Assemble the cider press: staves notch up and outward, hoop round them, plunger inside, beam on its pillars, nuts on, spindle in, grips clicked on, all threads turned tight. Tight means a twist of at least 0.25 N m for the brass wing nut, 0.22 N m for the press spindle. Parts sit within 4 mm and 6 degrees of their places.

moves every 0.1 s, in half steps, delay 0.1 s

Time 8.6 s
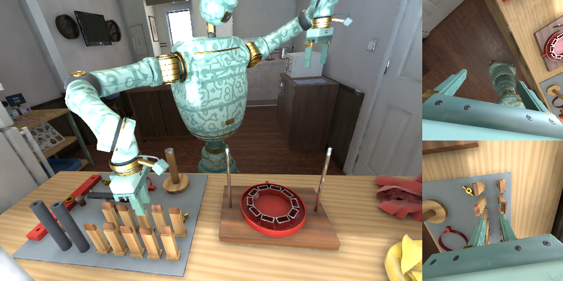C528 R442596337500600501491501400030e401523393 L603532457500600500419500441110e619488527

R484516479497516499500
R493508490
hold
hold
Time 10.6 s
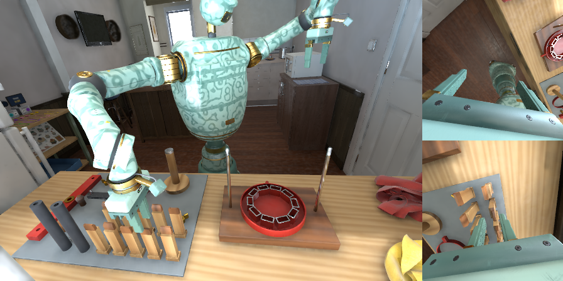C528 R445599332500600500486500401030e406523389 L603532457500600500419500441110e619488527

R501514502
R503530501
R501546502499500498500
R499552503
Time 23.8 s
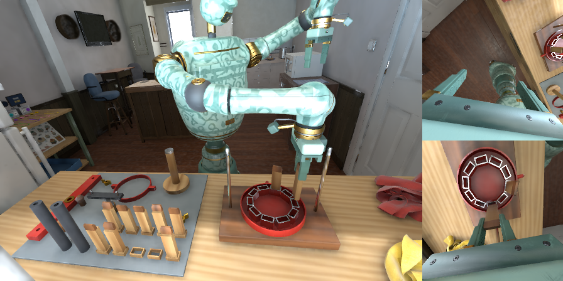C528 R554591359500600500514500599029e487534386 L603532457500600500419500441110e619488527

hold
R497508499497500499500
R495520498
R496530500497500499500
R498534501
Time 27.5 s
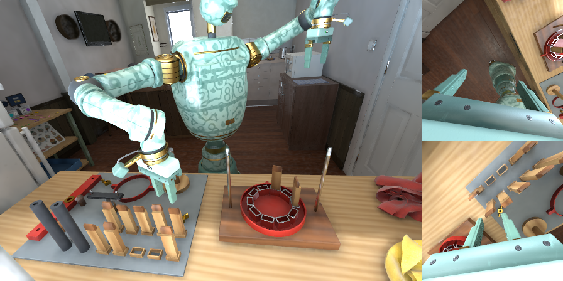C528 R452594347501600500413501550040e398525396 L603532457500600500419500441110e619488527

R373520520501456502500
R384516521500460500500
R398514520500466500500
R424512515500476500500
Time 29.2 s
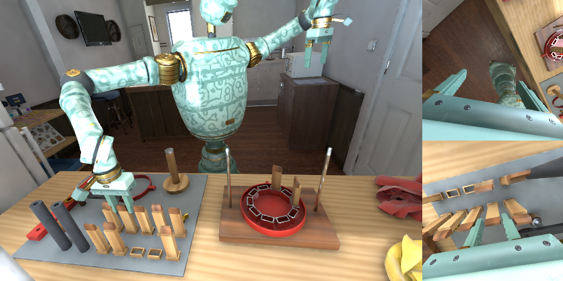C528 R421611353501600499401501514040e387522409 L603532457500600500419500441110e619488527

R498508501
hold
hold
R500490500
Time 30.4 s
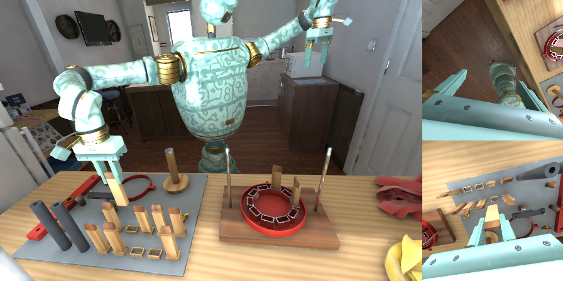C528 R424578353501600498401501512029e383519415 L603532457500600500419500441110e619488527

R610468489503470501500
R625494488500464500500
R629504491500462500500
R630506492500460500500
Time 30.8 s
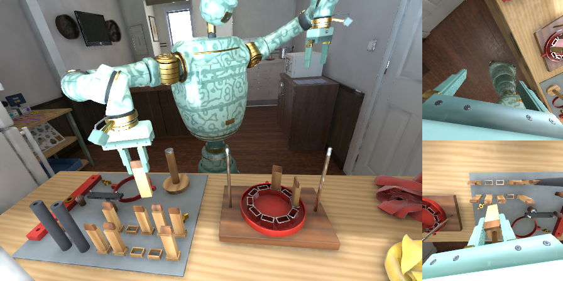C528 R451572350500600499401500485029e396523398 L603532457500600500419500441110e619488527

R629510495499458498500e579514435
R628512498501454497500e585508439
R627514500499452498500
R625516506500448500500
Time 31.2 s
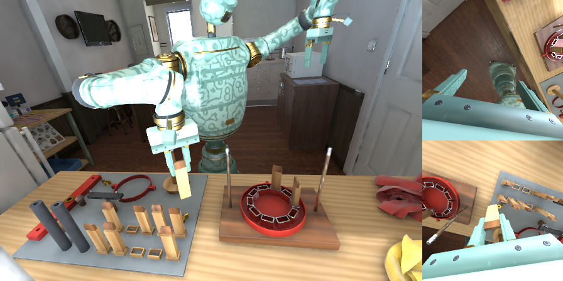C528 R475575350500600500409500458029e409525388 L603532457500600500419500441110e619488527

R625514513500444500500
R620516522499438498500
R615520529499430498500
R601522537502428499500
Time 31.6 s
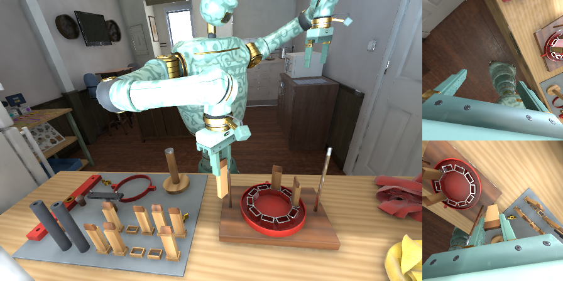C528 R504579354500600500441500419029e435527377 L603532457500600500419500441110e619488527

R583524544502430499500
R561530542499440498500
R540542533499456498500
R522544520501474497500
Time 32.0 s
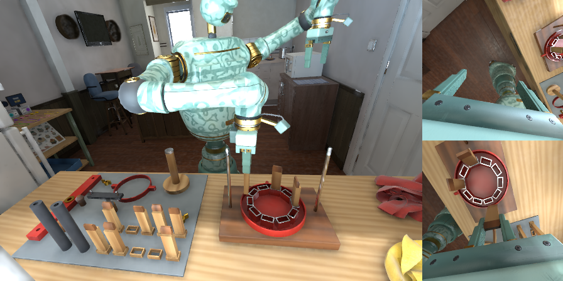C528 R519586362500600500481499402029e447529376 L603532457500600500419500441110e619488527

R507538510502488499500
R501524502
R498512501
hold
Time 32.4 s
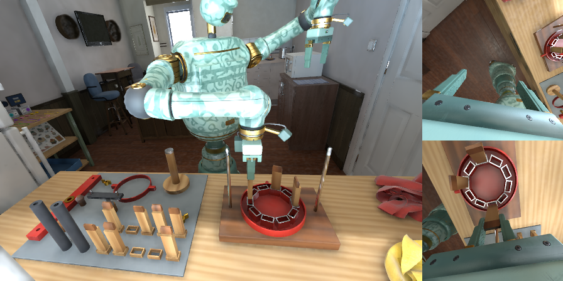C528 R520592363500600500486500401029e448532376 L603532457500600500419500441110e619488527

hold
hold
hold
R500498500
R501498502
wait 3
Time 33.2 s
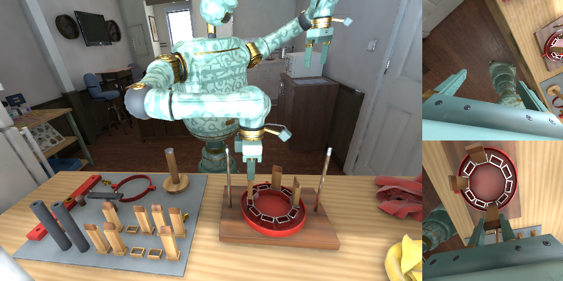C528 R520592364500600500486500401029e448532376 L603532457500600500419500441110e619488527

R501510502
R503520505499500498500
R500528504
R499532503
R498534501
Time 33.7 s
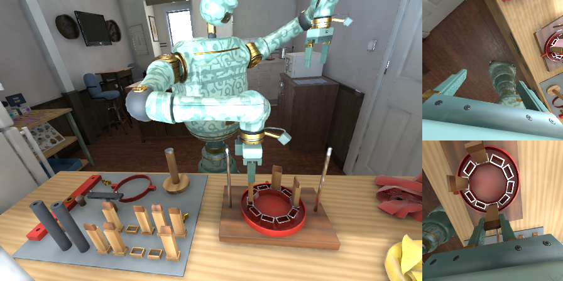C528 R520596364501600500486500401029e448535377 L603532457500600500419500441110e619488527

R501534502
R500528500
R500522500
R500512500
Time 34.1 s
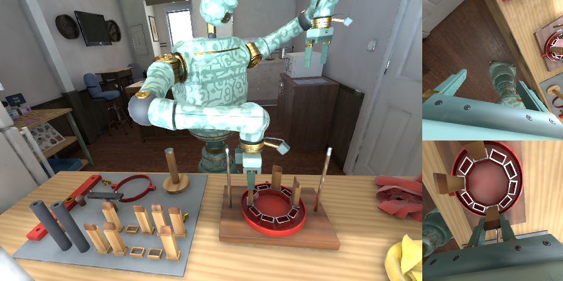C528 R520603364501600500486500401029e449538377 L603532457500600500419500441110e619488527

hold
hold
hold
R499498503500500500511
hold
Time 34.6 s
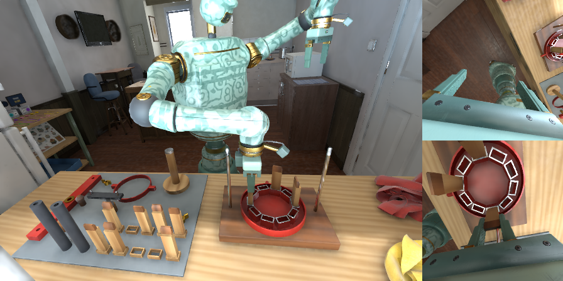C528 R520604364500600500486500401034e449539377 L603532457500600500419500441110e619488527

hold
hold
R500490500
R500472500
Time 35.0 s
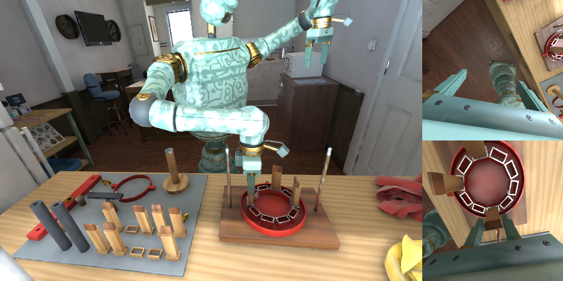C528 R520604364500600500486500401040e449538377 L603532457500600500419500441110e619488527

R499442498
R497408499
R485396485500500500490
R466408461
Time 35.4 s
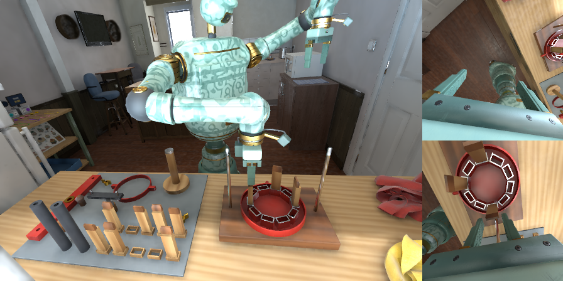C528 R520589364501600500486500401040e447529376 L603532457500600500419500441110e619488527

R445442439
R427478419
R414506414
R406522421
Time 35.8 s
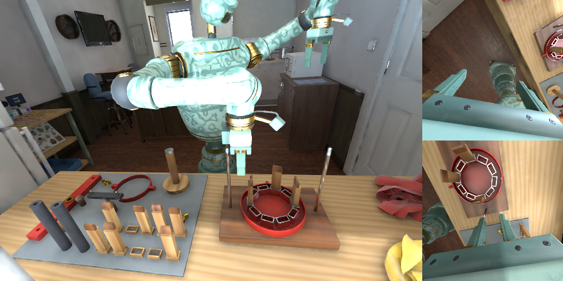C528 R507580349501600500486500401030e438524377 L603532457500600500419500441110e619488527

R399534434
R393542444
R390544454
R386544465
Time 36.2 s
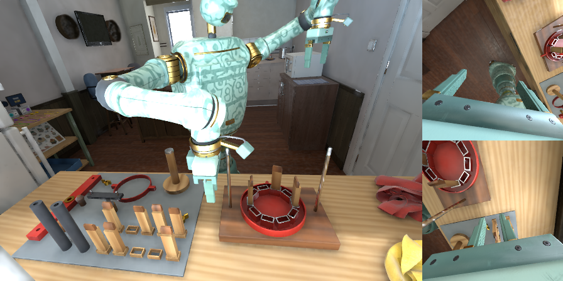C528 R488586337500600500486500401030e429526379 L603532457500600500419500441110e619488527

R394542475
R403536484
R426530489
R454524495
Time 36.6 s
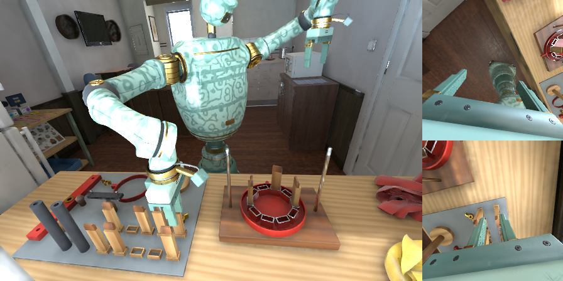C528 R463596330500600500486500401030e415529385 L603532457500600500419500441110e619488527

R478516498
R493504499501502502500
hold
R501498502500500500500
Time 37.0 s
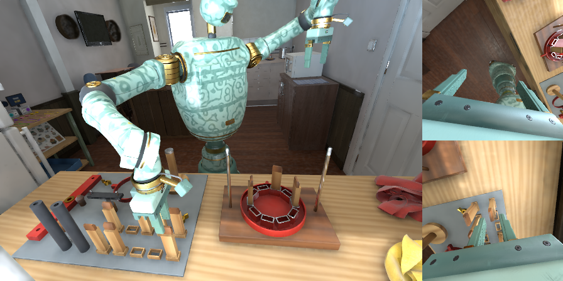C528 R459599330500600500486500401030e414529385 L603532457500600500419500441110e619488527

R501500502
hold
R501508502
R501522502500498500500
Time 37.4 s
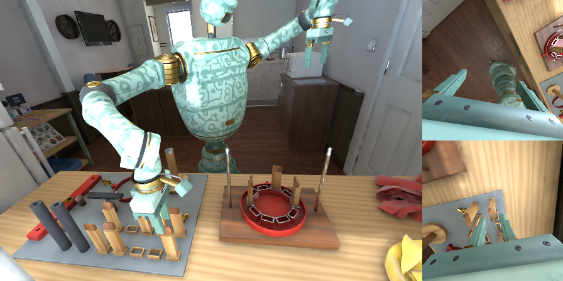C528 R459599330500600500486500401030e414529385 L603532457500600500419500441110e619488527

R501538502
R500550500
R498550501
R498538501
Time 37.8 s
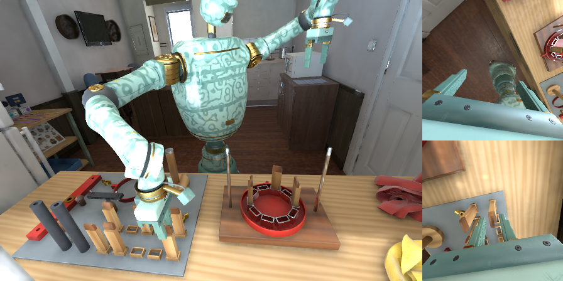C528 R459606330500600500486500401030e415532385 L603532457500600500419500441110e619488527

R500520500497500499470
R501508502
hold
hold
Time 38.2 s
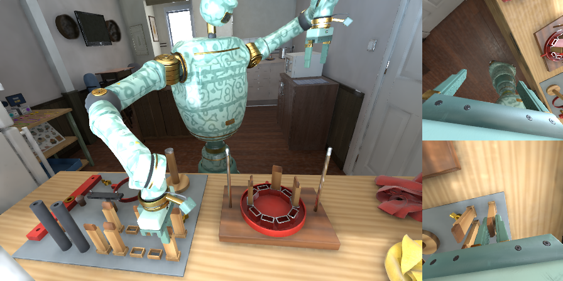C528 R459612330500600499486499401013e416534385 L603532457500600500419500441110e619488527

R500490500
R500470500
R511446503502498499500
R533426507500496500500
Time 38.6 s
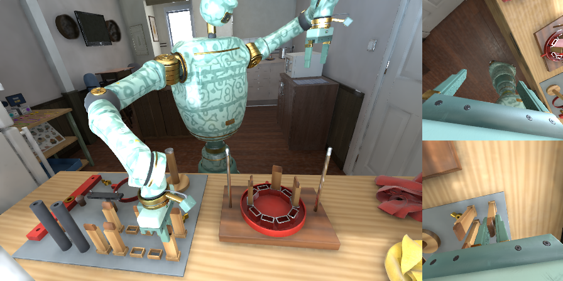C528 R459609330500600499486499401013e415533385 L603532457500600500419500441110e619488527

R566428513500494500500
R601448519501490502500
R623468523501486502500
R630474524500486500500
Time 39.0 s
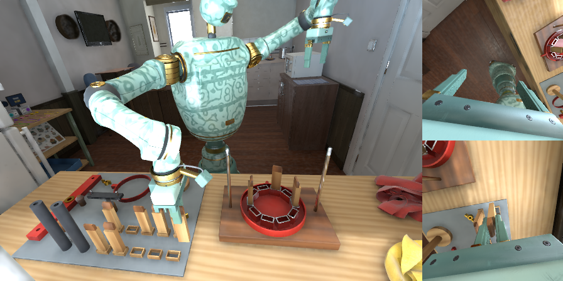C528 R472596332500600499491499400013e420529382 L603532457500600500419500441110e619488527

R629474525499486498500
R629476526502486499500
R629476525500486500500
R630476524500486500500
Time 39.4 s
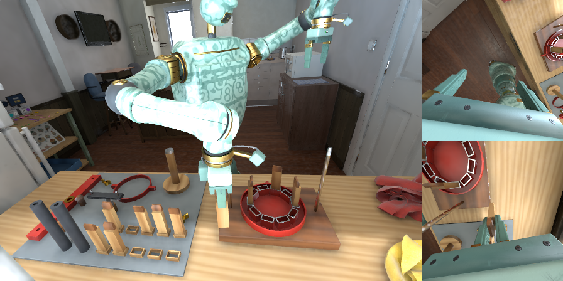C528 R504590338500600500503500400013e445528376 L603532457500600500419500441110e619488527

R628476523499486498500
R626478524499486498500
R609488521499488498500
R583506515500490500500
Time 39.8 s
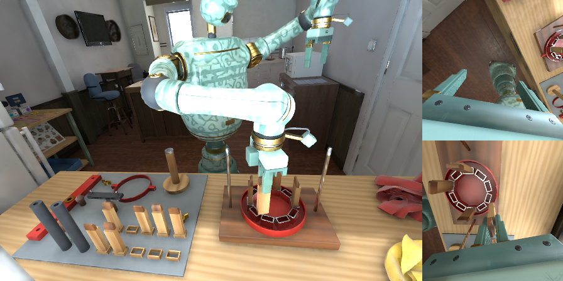C528 R531585343500600500513500401013e469526378 L603532457500600500419500441110e619488527

R550524509
R521532505499498498500
R503526501
hold
